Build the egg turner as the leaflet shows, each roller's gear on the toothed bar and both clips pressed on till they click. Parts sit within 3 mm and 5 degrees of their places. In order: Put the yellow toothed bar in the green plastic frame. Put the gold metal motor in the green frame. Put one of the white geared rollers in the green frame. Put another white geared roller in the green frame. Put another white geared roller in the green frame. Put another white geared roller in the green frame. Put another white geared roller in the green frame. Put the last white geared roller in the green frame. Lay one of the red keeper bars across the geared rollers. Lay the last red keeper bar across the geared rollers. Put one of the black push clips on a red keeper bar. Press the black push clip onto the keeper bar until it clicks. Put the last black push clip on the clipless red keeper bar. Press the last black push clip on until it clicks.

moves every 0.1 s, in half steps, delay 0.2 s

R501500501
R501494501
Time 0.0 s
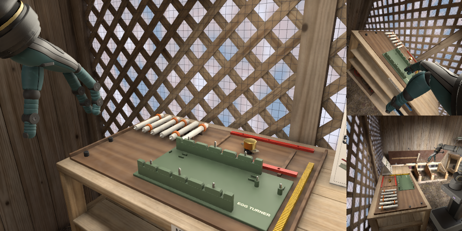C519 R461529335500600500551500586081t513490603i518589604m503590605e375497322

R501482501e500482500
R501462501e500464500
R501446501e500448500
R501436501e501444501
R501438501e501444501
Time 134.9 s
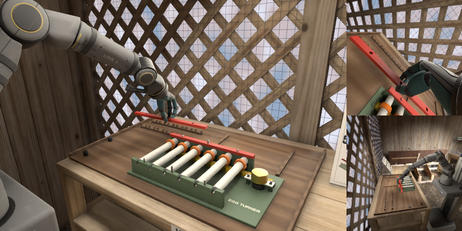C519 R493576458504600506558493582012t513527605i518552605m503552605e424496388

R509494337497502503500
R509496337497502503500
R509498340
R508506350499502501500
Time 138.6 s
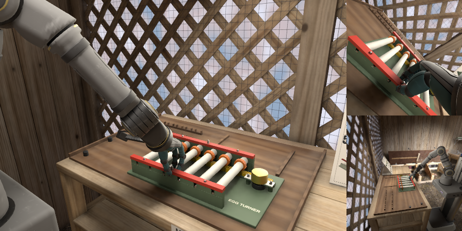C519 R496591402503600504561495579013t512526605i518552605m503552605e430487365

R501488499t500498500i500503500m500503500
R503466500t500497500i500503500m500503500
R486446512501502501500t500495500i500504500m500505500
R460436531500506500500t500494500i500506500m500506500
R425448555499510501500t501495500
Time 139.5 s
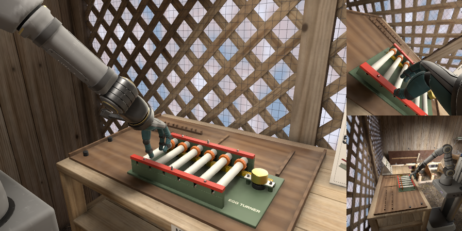C519 R484580411502600504566496575030t513518605i518560605m503561605e418482362

R465504525499506501500
R471504522
R472504523500506500500
R472504523501506501500
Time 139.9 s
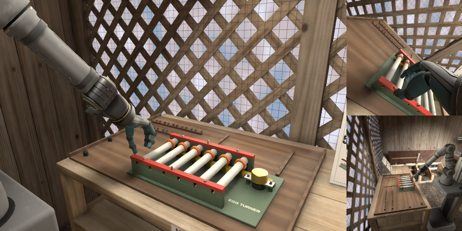C519 R474581417502600503570496572030t513518605i518561605m503561605e413481361

R471506522501506501500e485500513
R471506519500504500500e476500519
R468506522500506500500e468500528
R469504523500508500500e462500530
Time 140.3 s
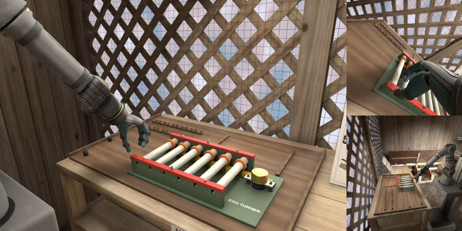C519 R469582421502600503572497569030t513518605i518561605m503561605e411481362

R468502525500510500500
R468500525500510500500
R468500525500512500500
R468500525500512500500
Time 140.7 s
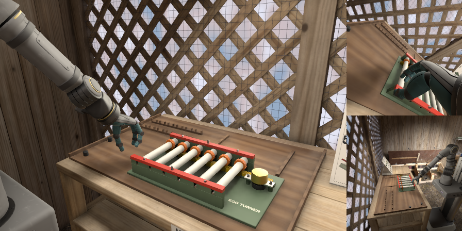C519 R464583425502600503575497566030t513518605i518561605m503561605e406481366

R469502526500512500500
R467502526500510500500
R447506541499522501500
R416508564499540501500e434524537
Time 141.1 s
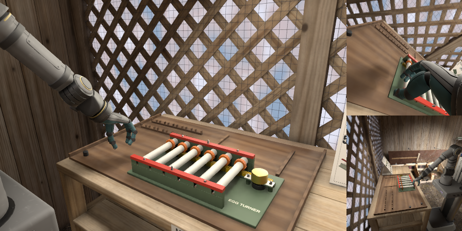C519 R458583429502600503579497561030t513518605i518561605m503561605e398482371

R387512586497560503500e436530547
R373512595499574501500e453536555
R370514595499582501500e470544569
R370518592499584504500e483554581
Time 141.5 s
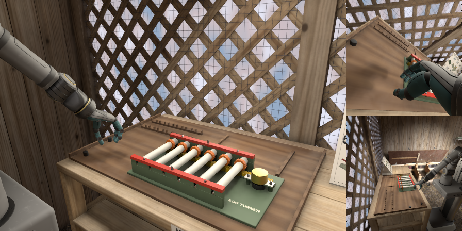C519 R444585440501600501592498540030t513518605i518561605m503561605e388485377

R390532574499572504500e496558582
R422552550499550504500e504556573
R458556526500528503500e510542554
R485548510e512528534
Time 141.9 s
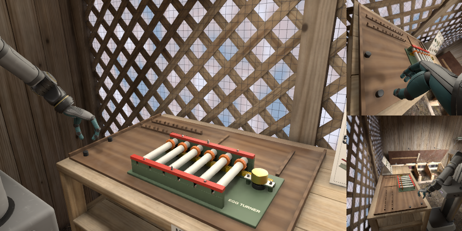C519 R423588454500600500600500495030t513518605i518561605m503561605e384494389

R496528504
R500514500
hold
hold
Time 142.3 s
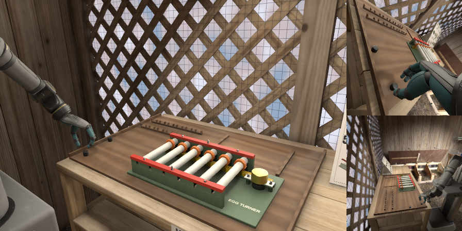C519 R419596457500600500599500487030t513518605i518561605m503561605e386500397

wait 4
R504498498
hold
hold
hold
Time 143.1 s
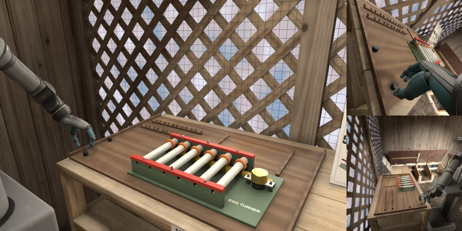C519 R419596457500600500599500487030t513518605i518561605m503561605e386500397

R501496499
R501480499
R501464499500496500500e519478483
R501458499500478497500
R503466497500458492500
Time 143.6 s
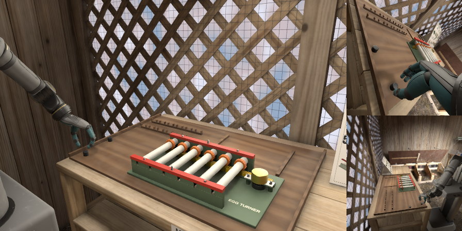C519 R419596457500600500599500487030t513518605i518561605m503561605e386499396

R501484499501436487500
R499500499503424486500
R500508497504418484500
R498512496505420486500
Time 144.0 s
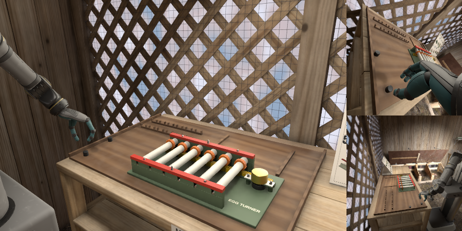C519 R420590457503600501600497507030t513518605i518561605m503561605e388494391

R498522496504434490500e480492481
R498530496504452493500
R500532497501472496500
R501528499
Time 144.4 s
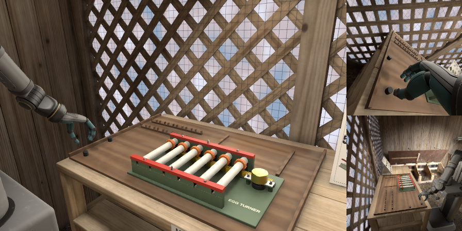C519 R419592456510599506586488550030t513518605i518561605m503561605e387490385

hold
hold
R503500500501500501500
R501500499
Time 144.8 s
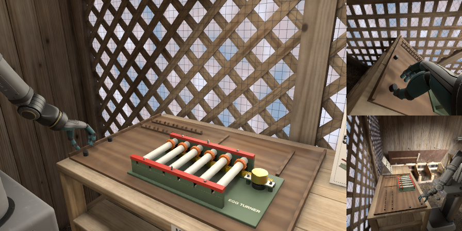C519 R419597456511599508579486560030t513518605i518561605m503561605e383492387

hold
hold
hold
R503480500
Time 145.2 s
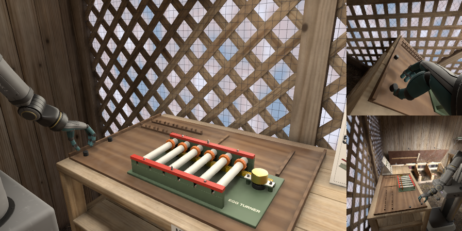C519 R419597456511599509579486560030t513518605i518561605m503561605e383493387

R503464500499496501500
R504460501496478504500
R504474501492458509500
R506490503487438510500
